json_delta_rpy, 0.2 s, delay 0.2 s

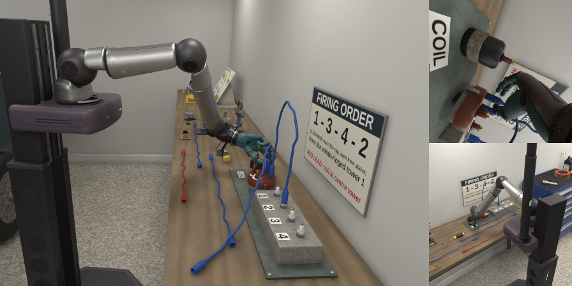R 678 89 907, 45 -83 -32, 88 48 -2, 26, tips 15 27 124, 24 69 125, 6 68 125, -10 41 63, -22 40 57. Base. Camera 525 -988 1329, -3 95 -32, 100 5 5

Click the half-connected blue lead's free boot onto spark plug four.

{"arm": {"position": {"x": -13.9, "y": 15.3, "z": 17.2}, "rotation": {"roll": 2.7, "pitch": -0.2, "yaw": -2.8}, "grip": 0.31, "ring": {"ring_x": 0.0, "ring_y": 0.0, "ring_z": 1.0}, "little": {"little_x": 0.4, "little_y": 0.0, "little_z": 0.9}}}
